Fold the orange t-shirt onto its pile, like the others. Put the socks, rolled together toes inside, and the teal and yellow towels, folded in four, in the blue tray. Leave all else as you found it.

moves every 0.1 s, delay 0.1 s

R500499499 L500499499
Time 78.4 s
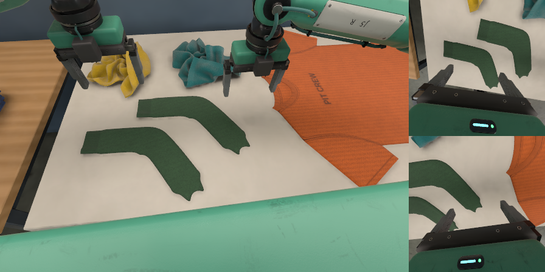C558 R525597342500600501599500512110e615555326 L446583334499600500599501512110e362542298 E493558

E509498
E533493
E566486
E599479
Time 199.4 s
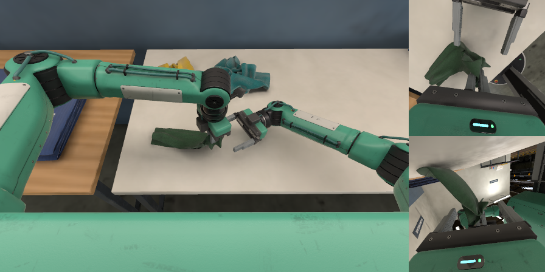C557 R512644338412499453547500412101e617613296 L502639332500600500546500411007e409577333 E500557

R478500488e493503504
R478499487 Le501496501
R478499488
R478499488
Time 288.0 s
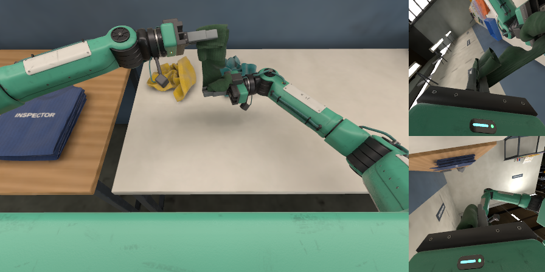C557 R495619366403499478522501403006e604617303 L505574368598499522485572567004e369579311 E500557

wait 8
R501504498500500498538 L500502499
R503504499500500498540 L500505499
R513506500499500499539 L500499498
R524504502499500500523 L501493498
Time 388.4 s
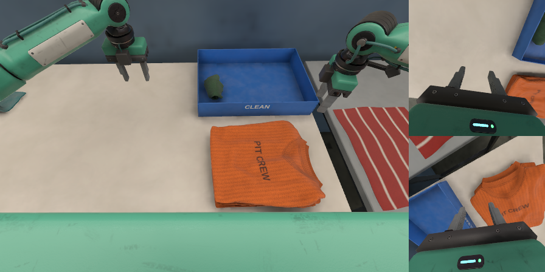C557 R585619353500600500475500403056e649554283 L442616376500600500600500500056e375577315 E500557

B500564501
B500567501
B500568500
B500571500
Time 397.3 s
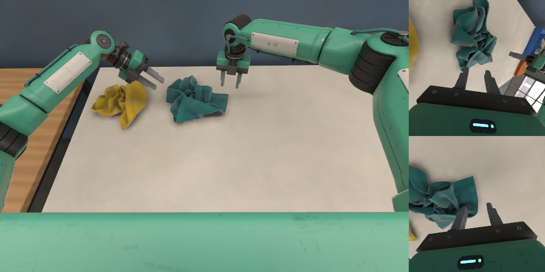C557 R522641397500600500598500479047e586567332 L455635390568573499573432499038e375601307 E500557

R498510505 L508507499501506499500
R496522511500500500497 L516516500502511497500
R495528514 L520521500502512496500
R496526514 L519520500503512497500
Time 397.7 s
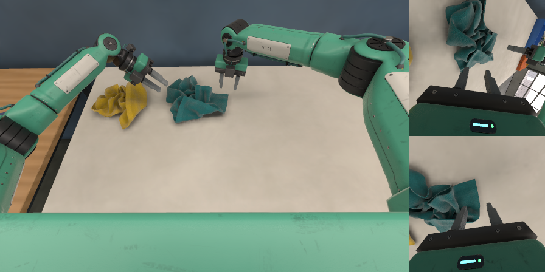C557 R520647400500600499598500479043e583570333 L460640391570571493570430491038e379603309 E500557

R495525512 L518519499503513497500
R495524513501500500497 L518519499503513497497e527504515
R496525513 L519520499502512497500
R496523512 L517518500502511497500
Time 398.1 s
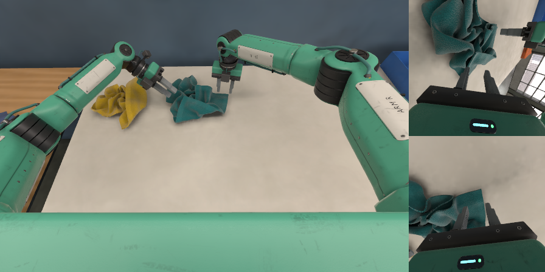C557 R518659407500600499598500479041e572577334 L467649391571568482563427475035e389606314 E500557

R497514507 L511510499501507498500
hold
L500498498
L500499498501500500500
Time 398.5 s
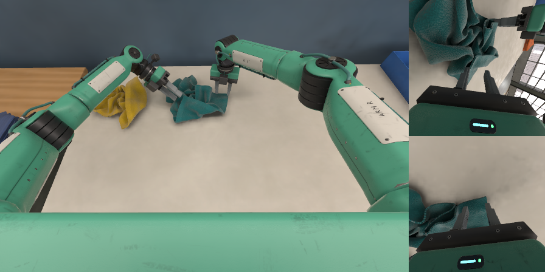C557 R517664409500600499598500479041e564582333 L471653390572566477559425469035e397607316 E500557

hold
hold
hold
L501498499
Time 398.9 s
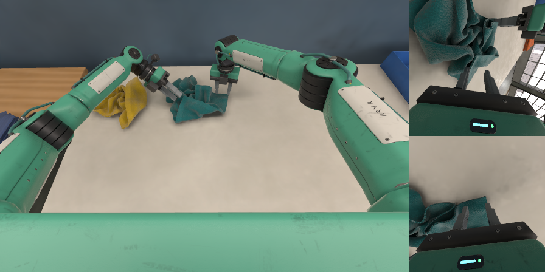C557 R517664410500600499598500479041e565582333 L471653390572566477559425469035e396607316 E500557

R501500498 L501499499500500500503
R500503498 L501502499
R499506498 L501505499500500500504
R498507497 L501505499
R498506497 L503505498
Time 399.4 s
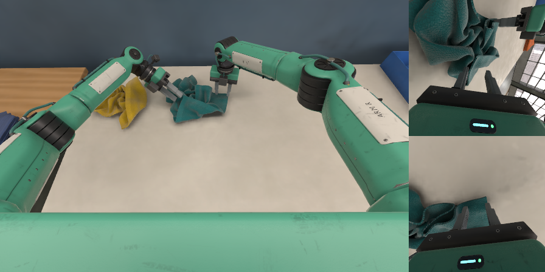C557 R517666410500600499598500479041e564583333 L471654391572566477559425469040e397608316 E500557

R499504498 L506506497
R501503498 L508507496
R501503498 L509507496
R501503498 L509507497
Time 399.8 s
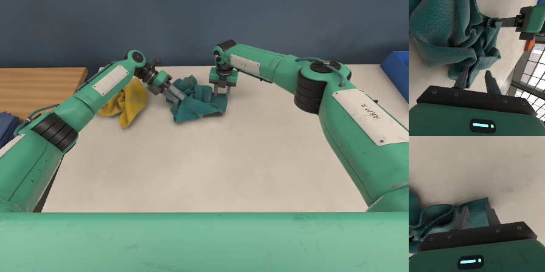C557 R516668409500600499598500479041e562584333 L473657390572566477559425469040e399609316 E500557

R500502499 L508506497
R501502499 L508505496
R501502498 L508505496
R501503498 L506503497
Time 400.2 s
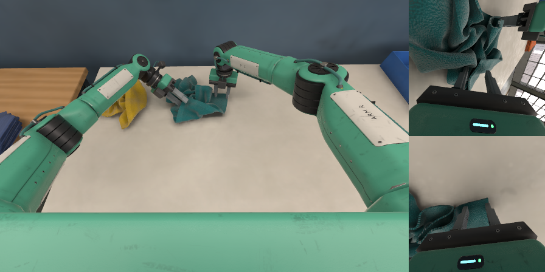C557 R516669410500600500598500479041e562585333 L477660389572566477559425469040e401611316 E500557

L503501499
hold
hold
hold
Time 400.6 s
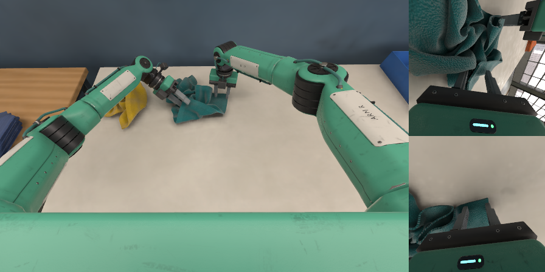C557 R516669410500600500598500479041e561585333 L478661389572566477559425469040e402611316 E500557

hold
hold
L500500499
L499500500
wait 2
L501499499
R501502498500500500490 L501499499500500500490
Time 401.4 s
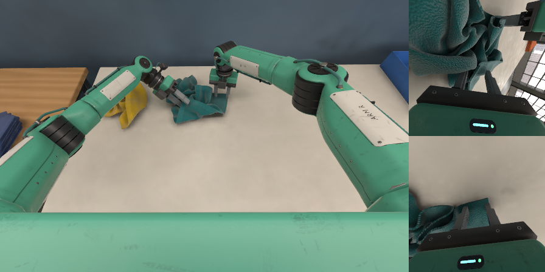C557 R516669410500600500598500479041e561585333 L478661389572566477559425469040e402611316 E500557

L501498498
R501503498500500500490 L502497498500500500481
L502496498
R502502498500500500490 L503496498500500500490
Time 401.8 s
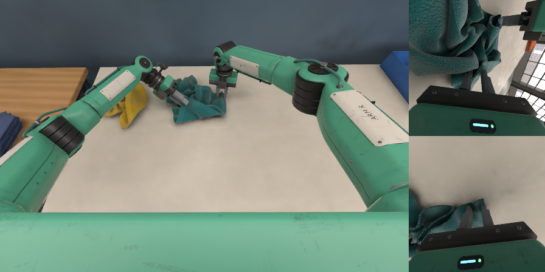C557 R516669410500600500598500479021e562585333 L478661389572566477559425469020e402611316 E500557

L502496498
R501503498500501499494 L502496498500500500495
R501503498500501499494 L502496499500500500495
R502502498500500500500 L502497499
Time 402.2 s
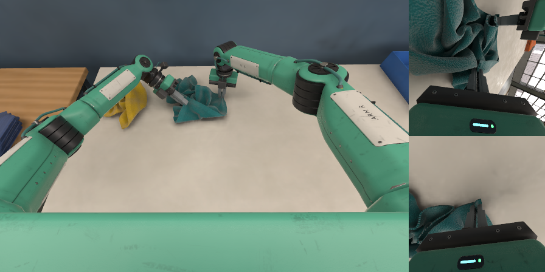C557 R516669410500600500598500479005e561585333 L479660388572566477559425469003e401611316 E500557

L502498499
hold
R502503498500500500490
hold
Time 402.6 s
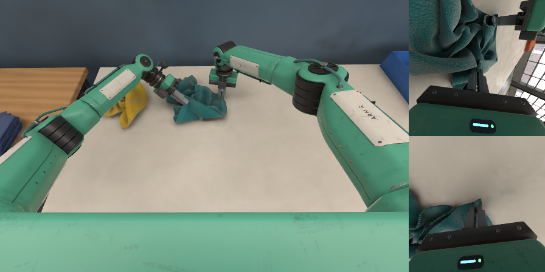C557 R516669410500600500598500479005e562585333 L479659388572566477559425469003e401611316 E500557

hold
R503490494500505499500 L501489497
R505478490500510499500 L501479496
R505470488500511500500 L501474495e491490502
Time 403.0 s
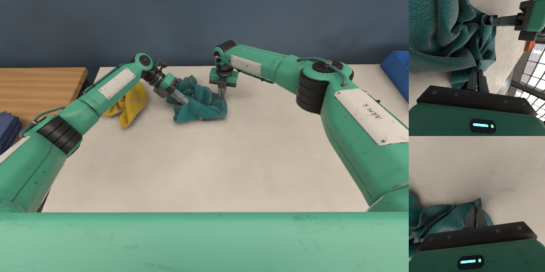C558 R517667408501600500597499474004e564584333 L479656387572566477559425469003e401611315 E500557

R504469488500511501500 L501475494
R504469489500511501500 L500475495
R504472490499510500500e512483501 L500478495
R503483494499507500500 L500486497
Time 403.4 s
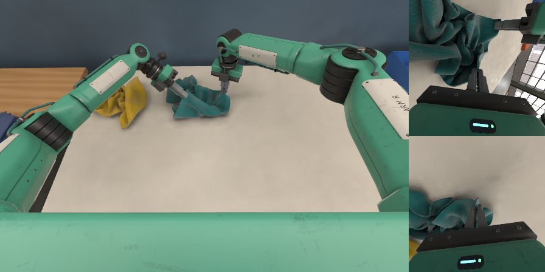C557 R518654404500600501591500459004e575576333 L479646386572566477559425469003e396607316 E500557

R501494497
hold
R501499499
hold
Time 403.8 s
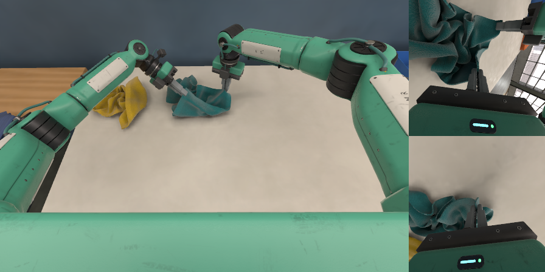C557 R519651403500600500590500456004e577573333 L479644385572566477559425469003e394606316 E500557

hold
hold
R501497498500502500500 L500497498501500500500
R504485491500508500500 L500486495506501498500
R508472483500514500500 L500473491511503495500
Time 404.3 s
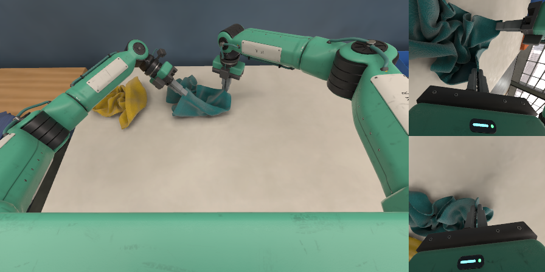C557 R519651402500600500589500453004e577573333 L479643385572566478558425468003e394606315 E500557

R510466479500517500500 L500467489514503493500
R510466479500517500500 L501467489514503493500
R510467479500517500500 L500468490514503493500
R509467480499518500500 L500468490513503494500
